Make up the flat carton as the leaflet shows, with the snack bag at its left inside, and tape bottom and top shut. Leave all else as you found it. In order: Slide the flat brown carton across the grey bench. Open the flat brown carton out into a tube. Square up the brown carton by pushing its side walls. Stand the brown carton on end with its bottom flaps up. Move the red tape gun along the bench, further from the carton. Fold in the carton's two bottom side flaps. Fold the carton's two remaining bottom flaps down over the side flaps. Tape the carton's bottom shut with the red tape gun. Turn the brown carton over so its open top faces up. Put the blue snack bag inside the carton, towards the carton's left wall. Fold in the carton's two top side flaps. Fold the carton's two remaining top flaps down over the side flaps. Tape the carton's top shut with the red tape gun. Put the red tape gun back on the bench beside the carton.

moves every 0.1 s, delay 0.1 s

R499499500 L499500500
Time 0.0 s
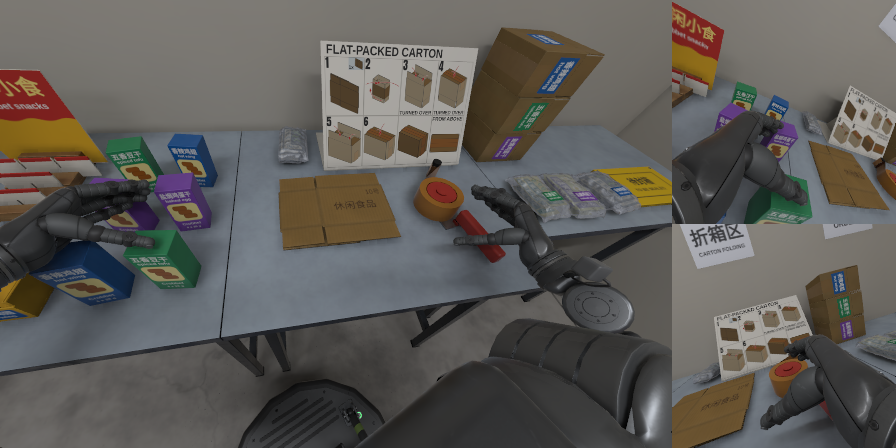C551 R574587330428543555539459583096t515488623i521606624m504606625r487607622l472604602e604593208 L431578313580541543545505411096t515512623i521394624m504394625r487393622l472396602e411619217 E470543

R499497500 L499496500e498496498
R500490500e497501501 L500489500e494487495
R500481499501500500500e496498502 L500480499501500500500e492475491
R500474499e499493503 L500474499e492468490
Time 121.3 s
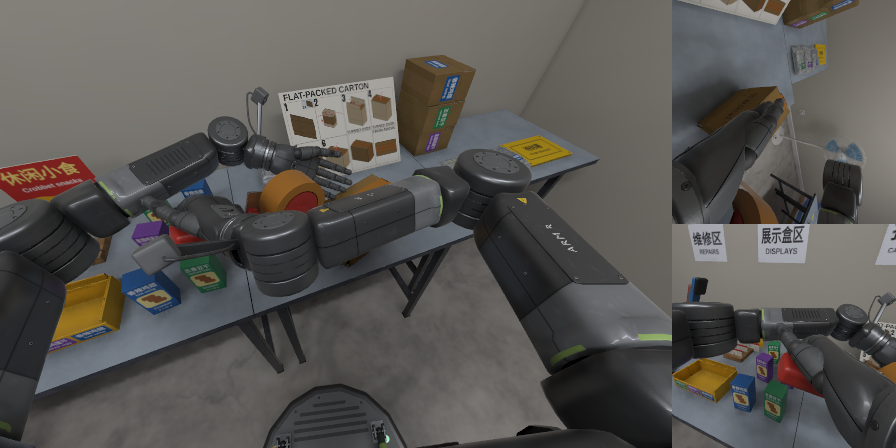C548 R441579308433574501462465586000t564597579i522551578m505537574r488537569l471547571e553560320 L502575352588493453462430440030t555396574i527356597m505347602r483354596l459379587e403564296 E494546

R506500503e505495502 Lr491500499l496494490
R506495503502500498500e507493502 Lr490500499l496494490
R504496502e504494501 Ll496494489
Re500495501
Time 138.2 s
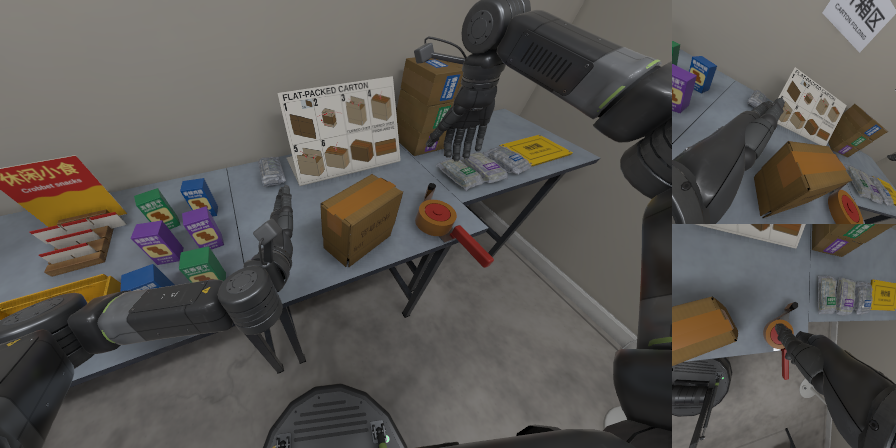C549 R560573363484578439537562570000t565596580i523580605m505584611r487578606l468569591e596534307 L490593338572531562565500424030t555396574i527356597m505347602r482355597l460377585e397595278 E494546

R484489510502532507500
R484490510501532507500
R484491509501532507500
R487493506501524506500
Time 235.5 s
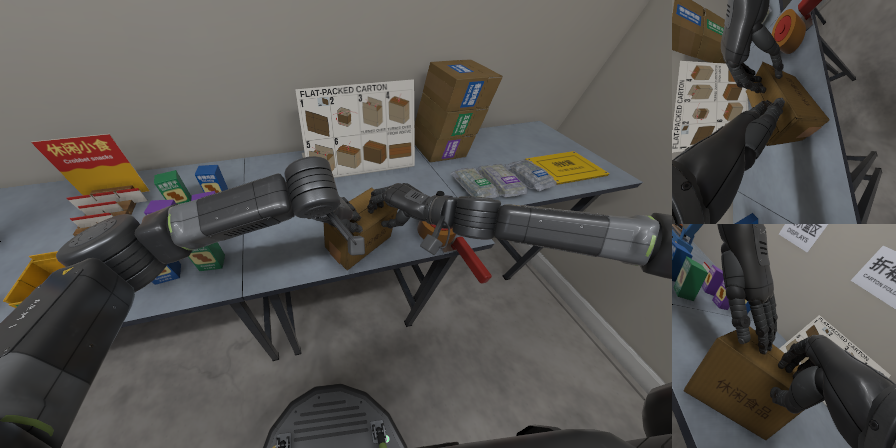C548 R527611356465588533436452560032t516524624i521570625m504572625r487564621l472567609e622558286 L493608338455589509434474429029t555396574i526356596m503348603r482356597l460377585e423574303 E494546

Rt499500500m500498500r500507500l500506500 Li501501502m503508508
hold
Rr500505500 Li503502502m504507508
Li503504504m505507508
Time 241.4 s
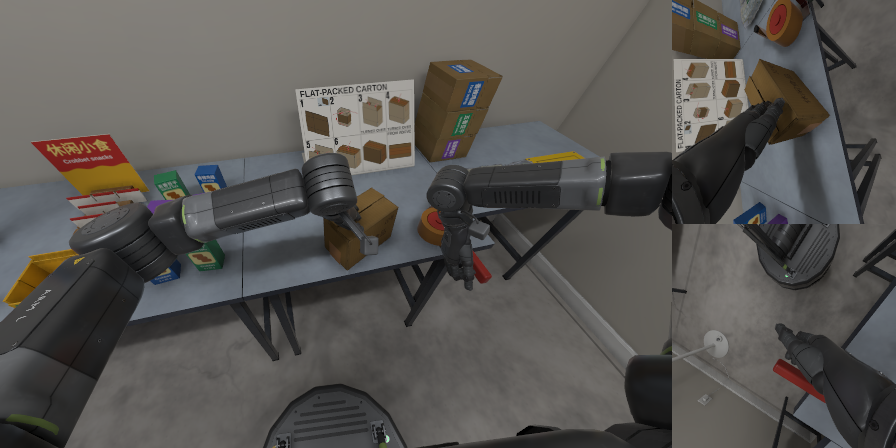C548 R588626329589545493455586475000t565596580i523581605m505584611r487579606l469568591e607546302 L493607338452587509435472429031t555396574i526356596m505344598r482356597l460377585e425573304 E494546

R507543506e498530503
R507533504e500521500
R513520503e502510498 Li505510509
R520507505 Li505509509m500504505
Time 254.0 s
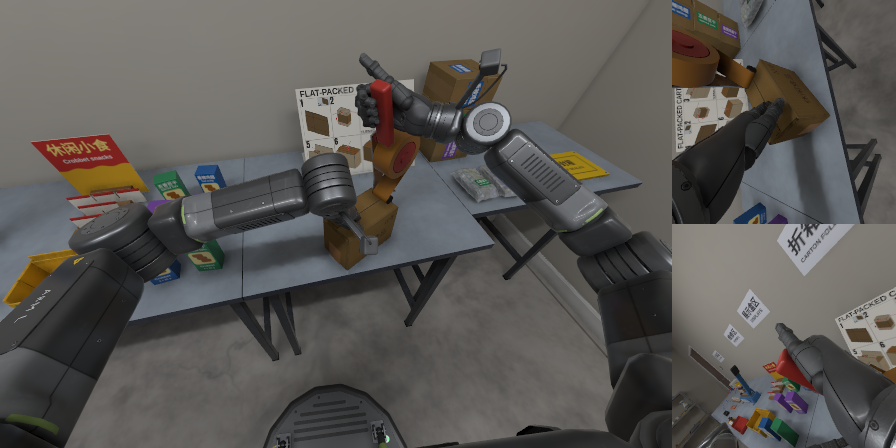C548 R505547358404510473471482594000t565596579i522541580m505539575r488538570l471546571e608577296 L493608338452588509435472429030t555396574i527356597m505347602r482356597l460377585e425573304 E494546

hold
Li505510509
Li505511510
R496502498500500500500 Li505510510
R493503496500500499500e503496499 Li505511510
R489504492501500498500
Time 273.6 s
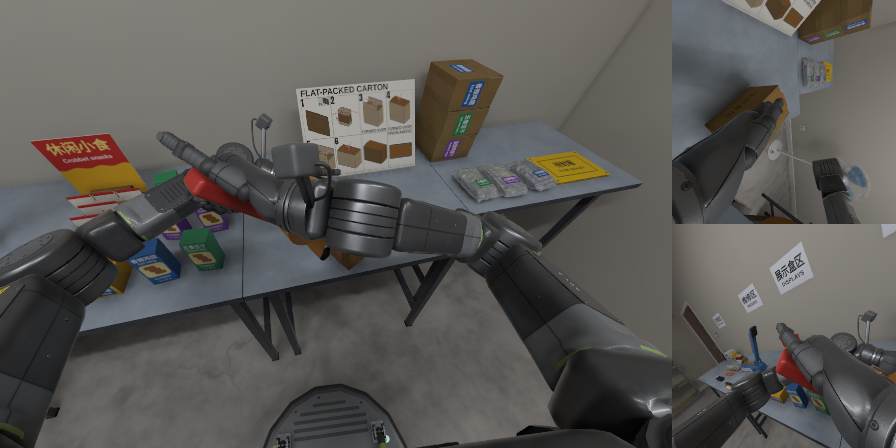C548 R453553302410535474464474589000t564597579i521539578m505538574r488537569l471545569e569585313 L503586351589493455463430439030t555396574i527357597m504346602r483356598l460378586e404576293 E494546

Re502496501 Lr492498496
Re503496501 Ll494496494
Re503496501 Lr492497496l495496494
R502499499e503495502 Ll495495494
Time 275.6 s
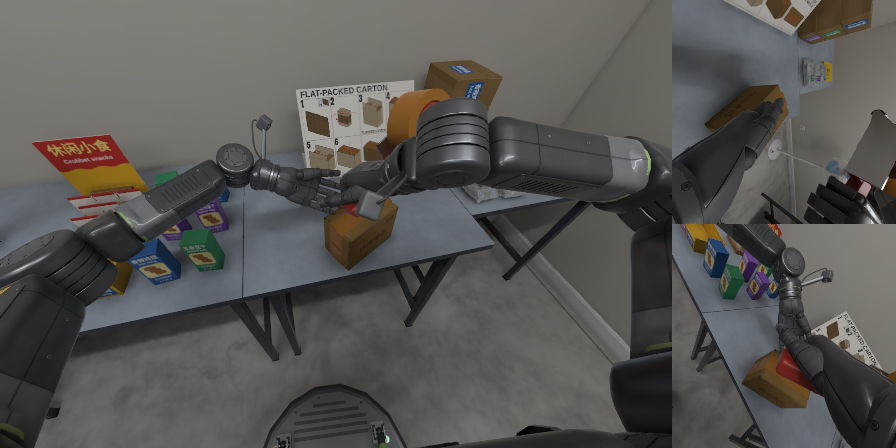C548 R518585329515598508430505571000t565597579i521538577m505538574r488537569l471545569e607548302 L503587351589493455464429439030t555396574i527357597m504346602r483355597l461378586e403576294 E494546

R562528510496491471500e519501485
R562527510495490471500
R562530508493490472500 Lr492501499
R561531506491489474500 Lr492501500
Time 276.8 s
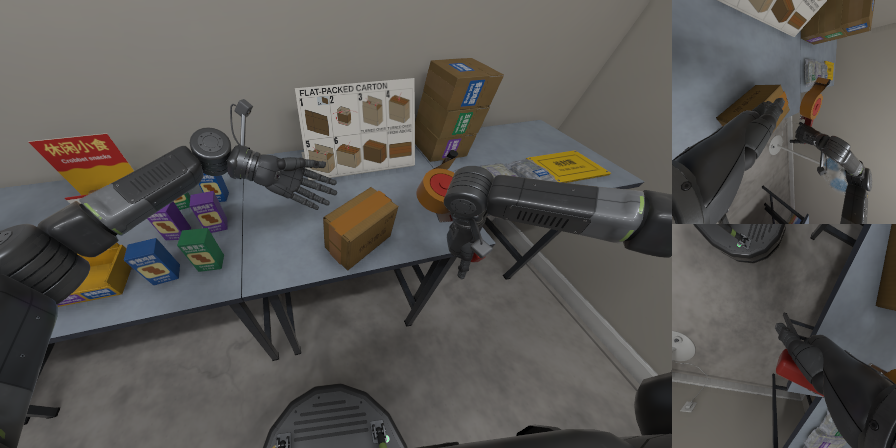C549 R595624332589545496455589505000t565596579i521538577m505538574r488537569l471545569e618557290 L489577348589492455464426442030t555396574i527357597m504346602r477353595l458374581e393569287 E494546

R523532496490495496500 L471487493l502502502
R509529498 Ll501502502
R501524499 L497498498
R499517499503500501500
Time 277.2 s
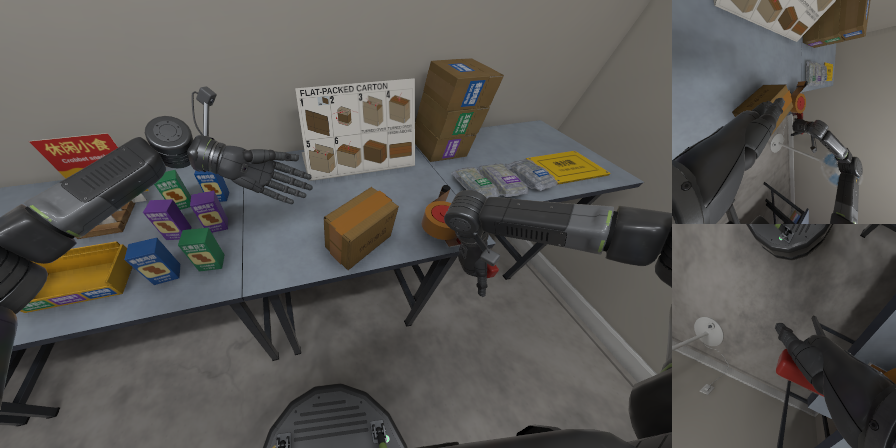C549 R603637331593538495462592489000t565596579i521538577m505538574r488537569l471545569e616562292 L479573346589492455464426442030t555396574i527357597m504346602r482355597l460377584e389568284 E494546

R498509500
hold
R499499499502500503500
hold
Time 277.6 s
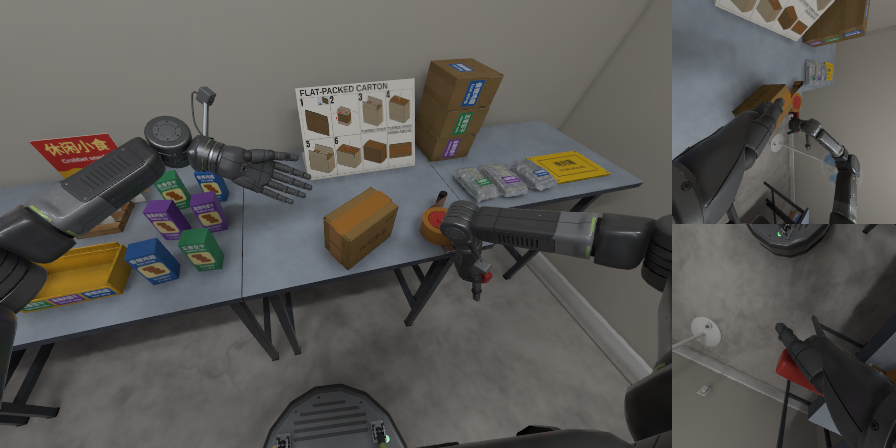C549 R603641331593537495462592491000t565596579i521538577m505538574r488537569l471545569e616563292 L479573346589492455464426443030t555396574i527357597m504346602r482355597l460377585e389568284 E494546

R499498499502500503500
hold
hold
R499498499502500502500
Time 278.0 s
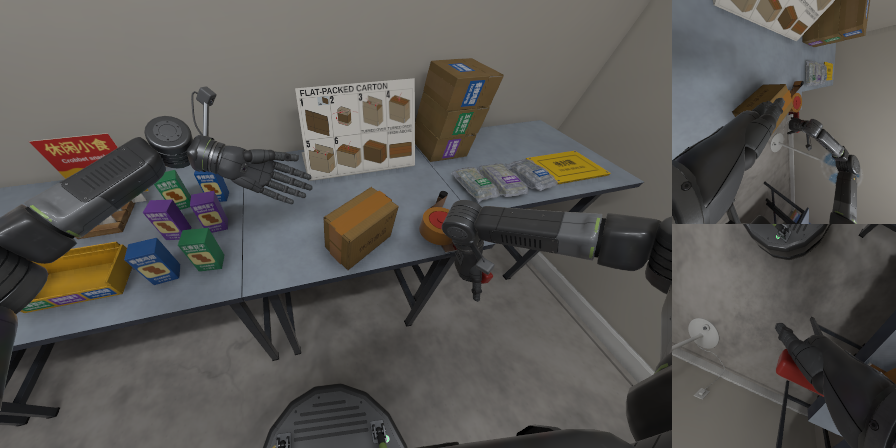C549 R603641331592539495460591491000t565596579i521538577m505538574r488537569l471545569e616563292 L479573346589492454464426443030t555396574i527357597m504346602r482355597l460377585e389568284 E494546

hold
L499500499
hold
hold
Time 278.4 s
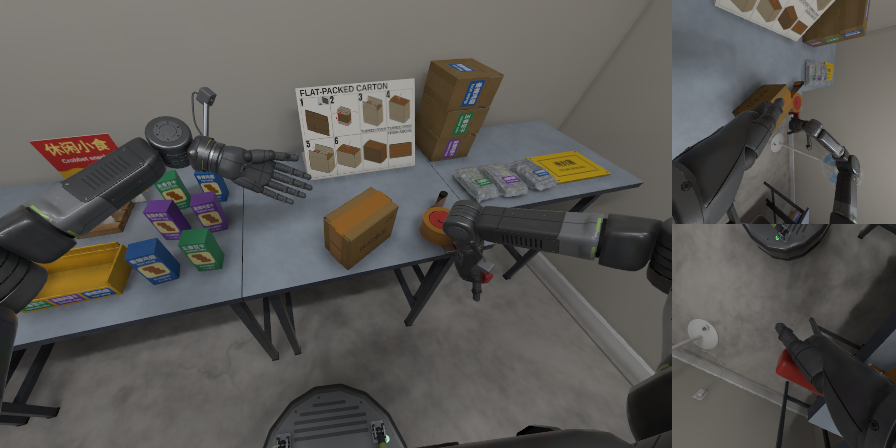C549 R603642331592540495460591491000t565596579i521538577m505538574r488537569l471545569e616563292 L479573346589492454464426443030t555396574i527357597m504346602r482355597l460377585e389568284 E494546

hold
R499498499500500500500t500499501i500500498m500501497r500501498
Ri500508510m500508512r500505510l500502505
Ri501525520m500527531r499523529l499512517
R500499499i502535524m500539534r499535533l497522521
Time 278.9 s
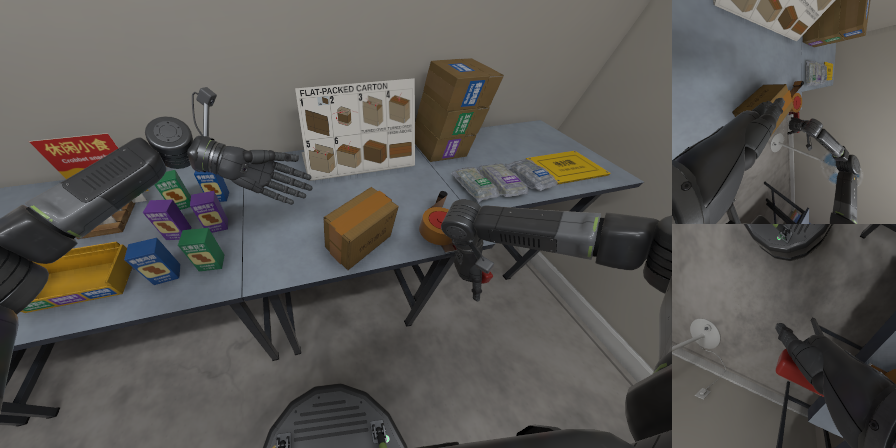C549 R603641331592539495461591490000t564596580i521542584m505542581r488539575l471546572e616563292 L479573346589492454464426443030t555396574i527357597m504346602r482355597l460377585e389568284 E494546

Rt499500500i502531514m500536523l497522515
Rt499500500i501518507m500521507l498515507
Ri500510503m500510502r499510503l499505501
Ri500505502
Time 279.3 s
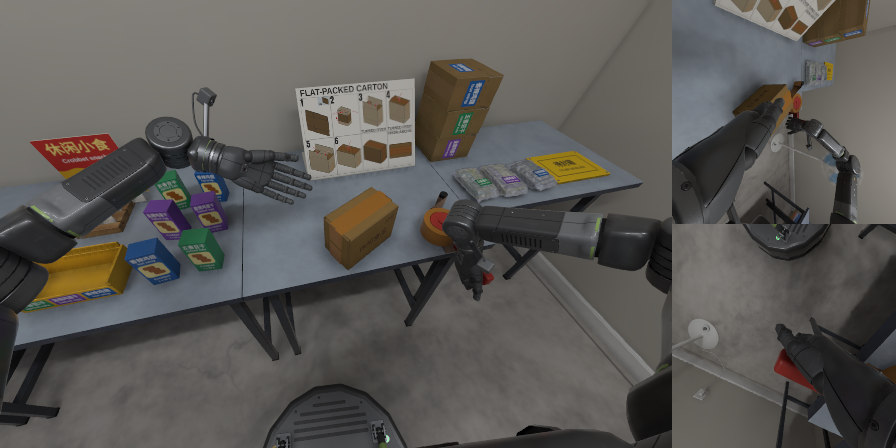C549 R603641331592540495460591490000t564596580i523577604m505581610r487572604l468569592e616563292 L479573346589492454464426443030t555396574i527357597m504346602r482355597l460377585e389568285 E494546

hold
Rl500499500
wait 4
R499498499
hold
hold
hold
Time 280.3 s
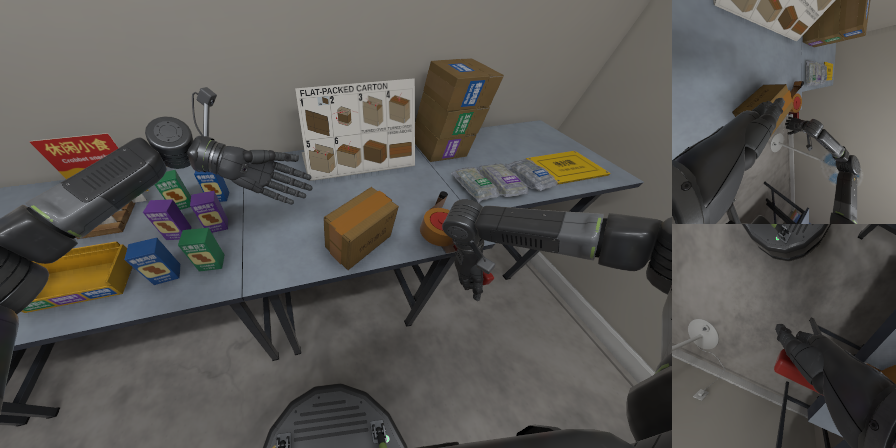C549 R603641331592540495460591490000t564595580i523581605m505584611r486578606l468568591e616563292 L479573346589492454464426443030t555396574i527357597m504346602r482355597l460377585e389568285 E494546

R489502497 L480498487507501508500
R478506496 L461497474514501516500e469478472
R468504494 L450495466518501520500e463473463
R466495493 L451496465519502520500e466476459
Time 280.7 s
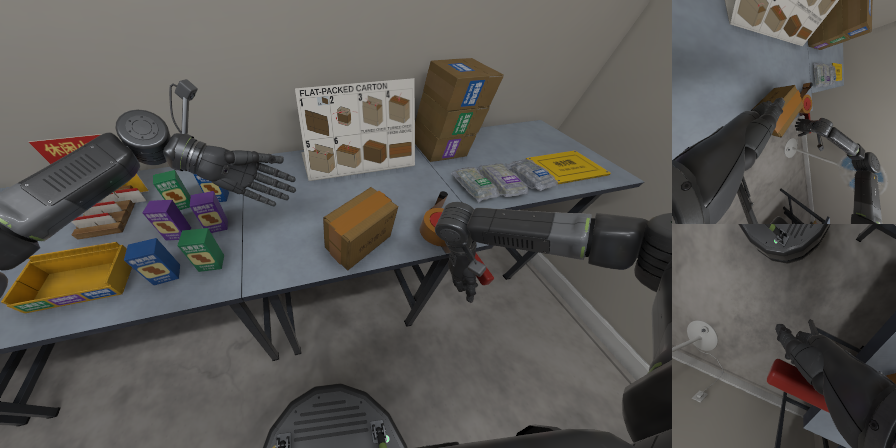C549 R596643330592540495460591490000t564595580i523581605m505584611r486578606l468568591e613565295 L467574338588515454476431432030t555396574i527357597m504346602r482355597l460377585e379562275 E494546

R475477494 L452497466518503520500e471479459
R487458497 L453496466518503520500
R496446498e508475496 L454497466518502520500
R498446498 L455497465519502520500
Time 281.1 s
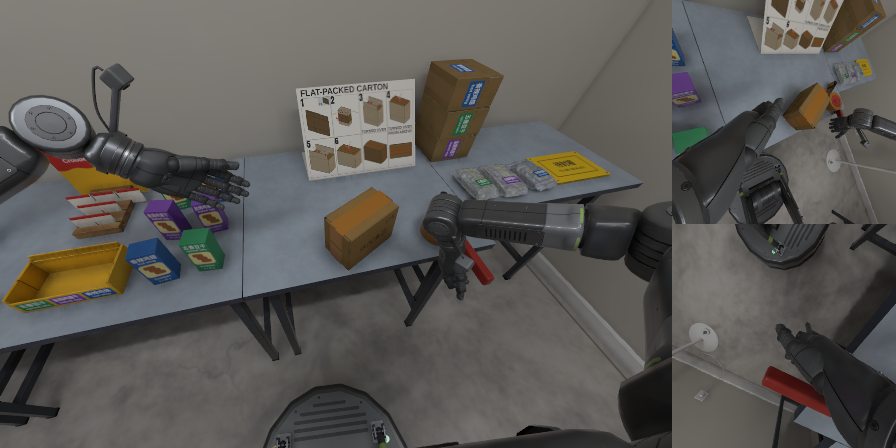C549 R589629329591540495460591491000t564595580i523581605m505584611r486578606l468568591e613560296 L448574325577549460492446417030t555396574i527357597m504346602r482355597l460377585e369554257 E494546

R498458499 L454497465518502520500
R499475499 L454497465518502521500
R500489500 L454498466518502521500
L455498466518503520500
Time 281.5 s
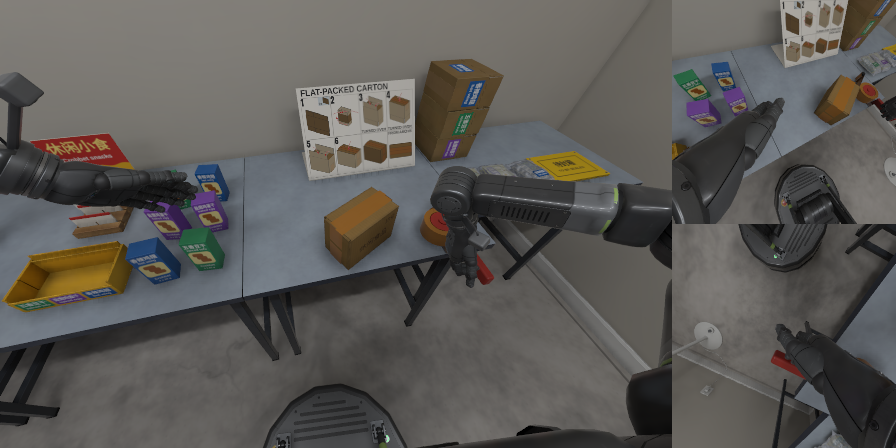C548 R589617329591540495460591491000t564595580i523581605m505584611r486578606l468568591e615555295 L428574312558578476503468405030t555396574i527357597m504346602r482355597l460377585e363551235 E494546

L456499465517503520500
L459499467516502519500
L473499478511501512500
L490499491
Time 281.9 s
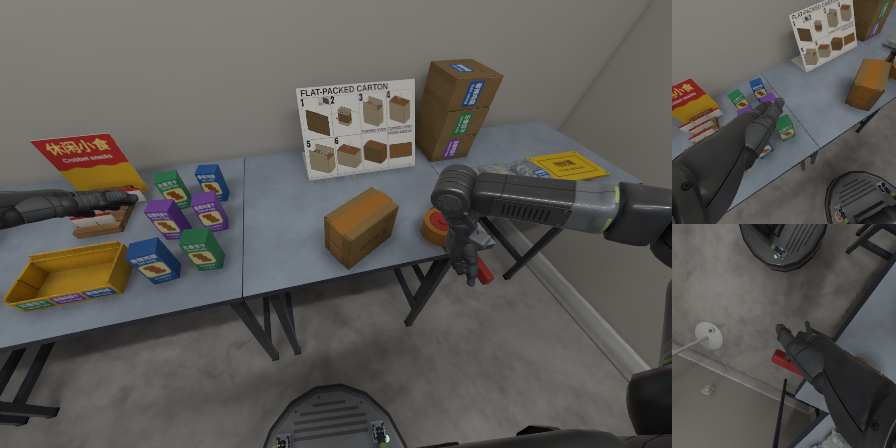C548 R589617329592540495460591491000t564595580i523581605m505584611r486578606l468568591e615555296 L412575301537593493505490401030t555396574i527357597m504346602r482355597l460377585e364550211 E494546

L500500500500501501500
hold
hold
hold
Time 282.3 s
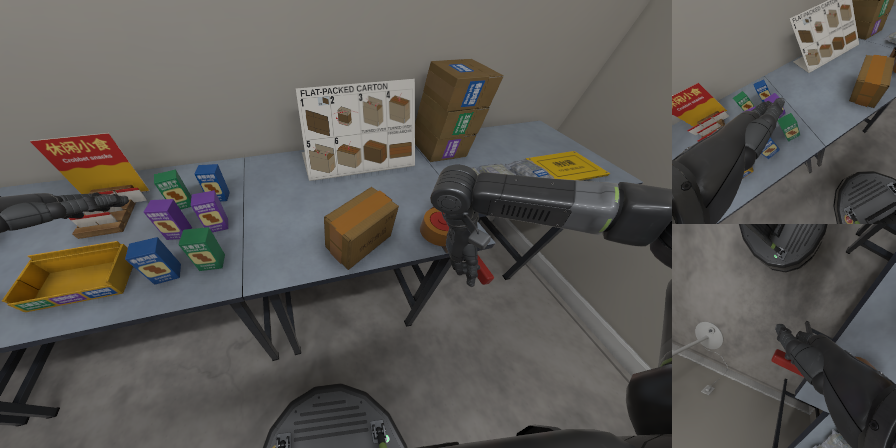C549 R589617329592540495460591491000t564595580i523581605m505584611r486578606l468568591e615555295 L411575300536593493505491401030t555396574i527357597m504346602r482355597l460377585e364550210 E494546

hold
R501500500 L501500500
L501500501
hold
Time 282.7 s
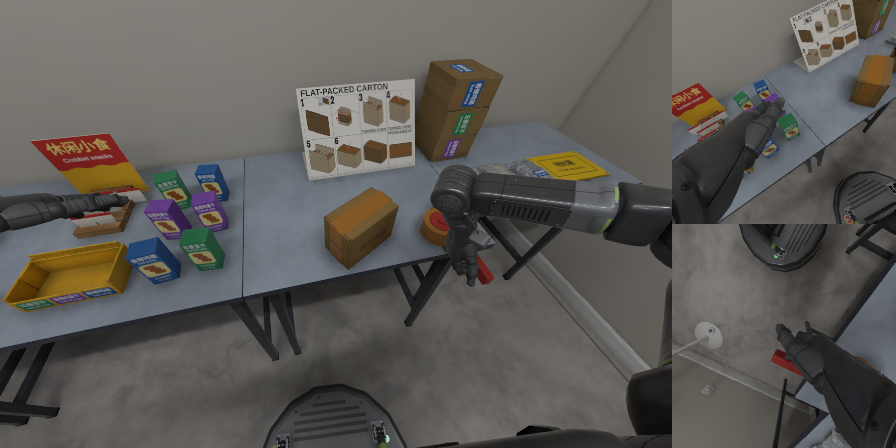C548 R589618329592540495460591491000t564595580i523581605m505584611r486578606l468568591e615555296 L412575301536593493505491401030t555396574i527357597m504346602r482355597l460377585e364550211 E494546

L501499501
L501499500
hold
Rt503498501i500502501
Rt517477512i500513506m500507502r500503501l500501501
Rt515442528i499530507m500517501r500513503l501509506
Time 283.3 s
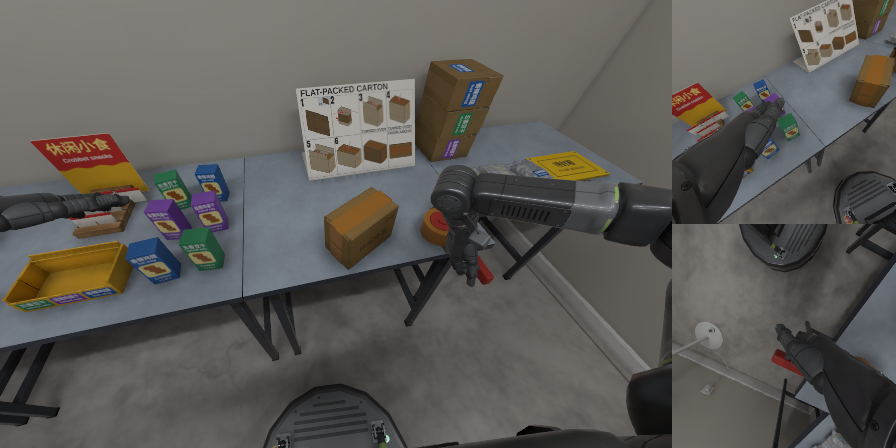C548 R589618329592540495460591491000t566594581i523582606m505584611r486578606l468568591e615555296 L412575301536593493505490401030t555396574i527357597m504346602r482355597l460377585e364550211 E494546

Rt489410535i498539502m499536499r501535505l502530508
Rt448398519i498533496m499536496r501540502l502545499
Rt438427503m499524496r501533496l502541489
Rt458458490i500508497m500512496r501517494l500524486
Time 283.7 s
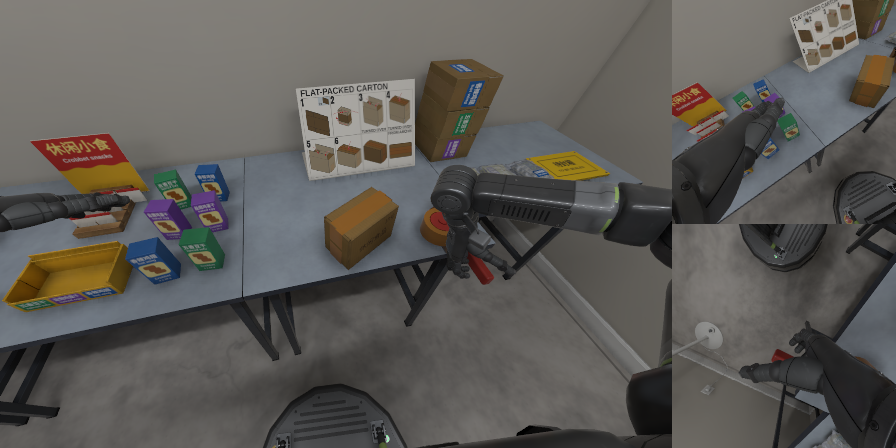C548 R589618329592540495460591491096t547492619i521625609m504623611r487616611l470608597e615555296 L412575301536593493505490401030t555396574i527357597m504346602r482355597l460377585e364550211 E494546

Rt480483490r500510494
Ri500501499l500505494
Rt497497496r500503498
Rt498499497l500502498
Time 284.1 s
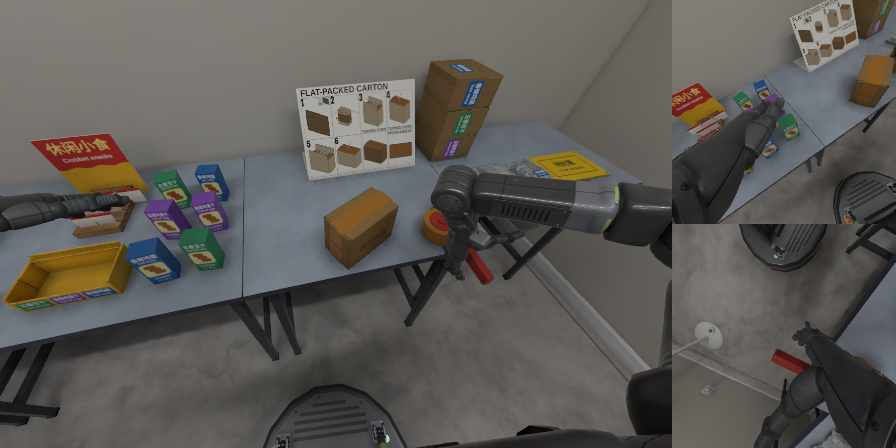C548 R589618329592540495460591491096t516464608i521629607m504630608r487630604l469624585e615555296 L412575301536593493505490401030t555396574i527357597m504346602r482355597l460377585e364550211 E494546

R498493505502500507500
R493482514505500518500
R490474522509501526500
R489473526511502529500
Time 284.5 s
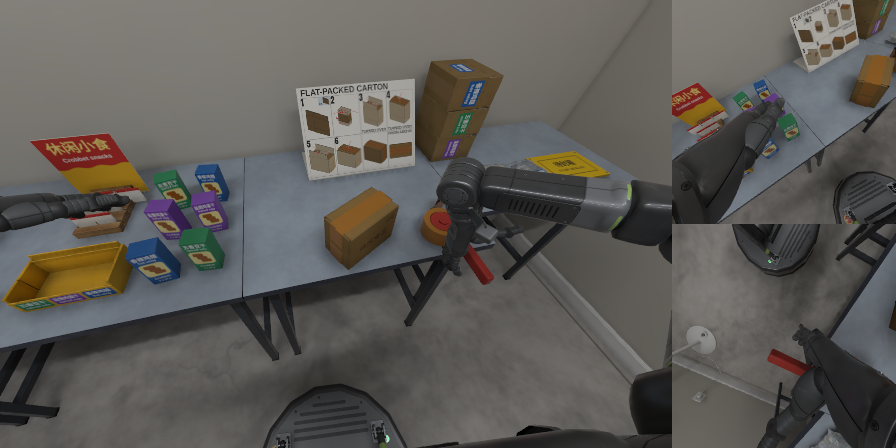C548 R587614333584554497446584494096t515464606i521629607m504630608r488630604l469625583e619553291 L412575301536593493505490401030t555396574i527357597m504346602r482355597l460377585e364550211 E494546

R490475527513502529500
R491479528514503528500
R493485528516504527500
R493492529518505525500
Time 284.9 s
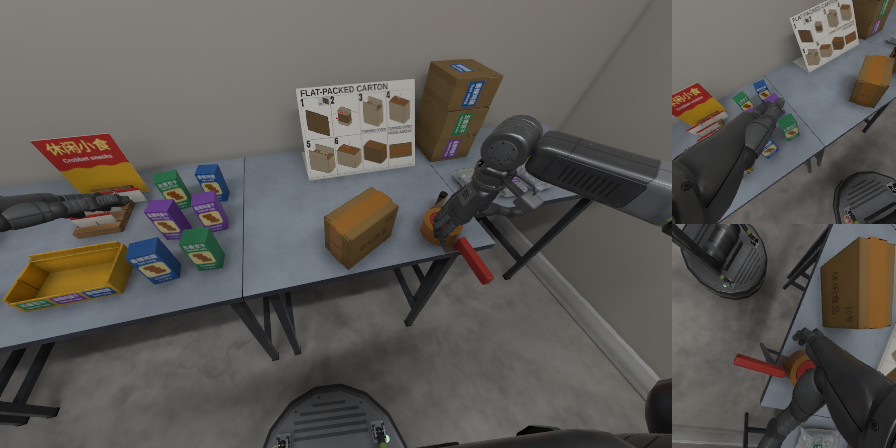C548 R581606344557582507418556510096t515464606i521629607m504630608r488630604l469625583e625552283 L412575301536593493505490401030t555396574i527357597m504346602r482355597l460377585e364550211 E494546

R494499530520506523500
R495506531522507522500
R497512530523508519500
R498517531525509517500e508508482
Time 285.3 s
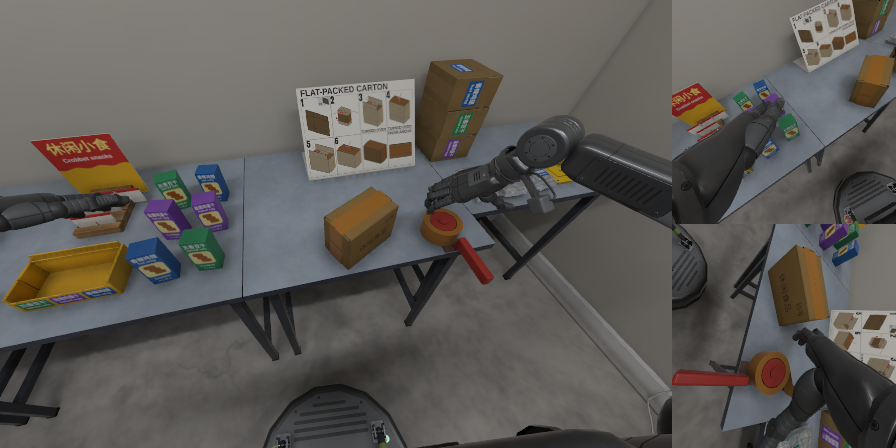C548 R578606357530591528407522529096t515464606i521629607m504630608r488630604l469625583e629555275 L412575301536593493505490401030t555396574i527357597m504346602r482355597l460377585e364550211 E494546

R498516524521507512500e505505488
R499510512512503506500
hold
hold
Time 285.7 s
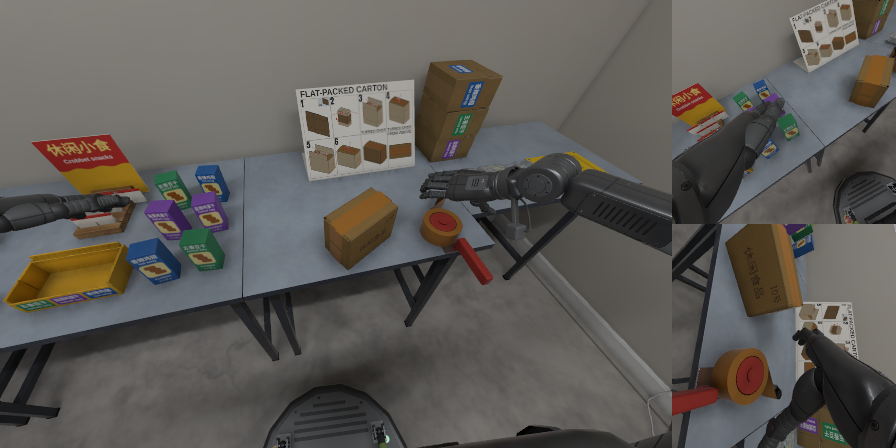C548 R577611366520586547408501539096t515464606i521629607m504630608r488630604l469625583e630557272 L412575301536593493505490401030t555396574i527357597m504346602r482355597l460377585e364550211 E494546

hold
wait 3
R499500500
hold
hold
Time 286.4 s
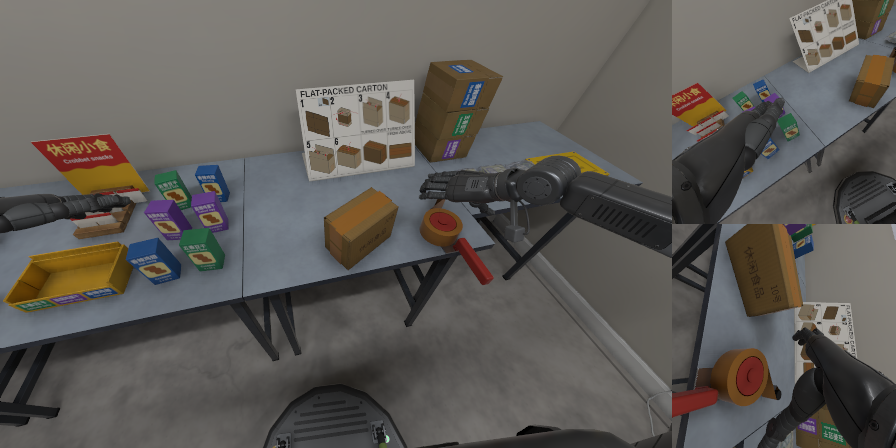C548 R577611366520586547408501539096t515464606i521629607m504630608r488630604l469625583e630557272 L412575301536593493505491401030t555396574i527357597m504346602r482355597l460377585e364550211 E494546

R500500500
hold
R502511503500499500500t500505505i500495505m500496505r500495505l502496505
R504532508500496500500
R505545510499495500500m500495504l501496504
R503543507t500501500i500499500m500498500r500498502
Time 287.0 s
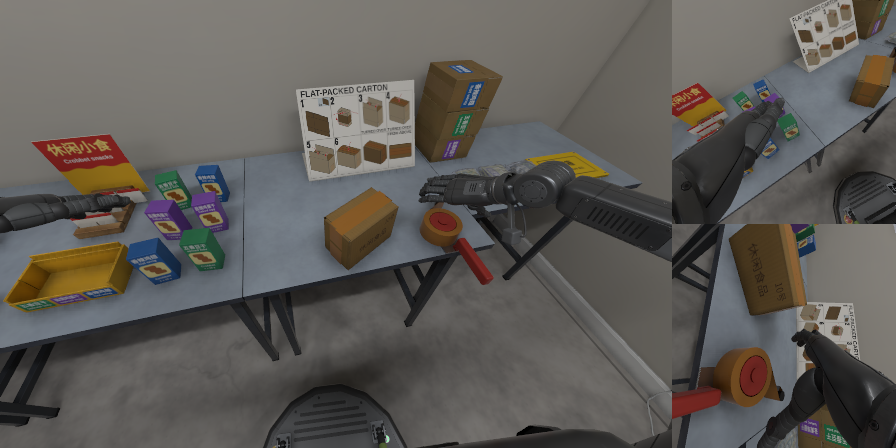C548 R578619368519586547407501536096t515468611i521625611m504627613r488626608l471621588e629560275 L412575301536593493505491401030t555396574i527357597m504346602r482355597l460377585e364550211 E494546

R502534504t500505503i500496502m500497501
R501530501t500501501i500499500m499500500
R500522500t500502501i500498502m500499501
R500512499t500497499i500501500l500502499
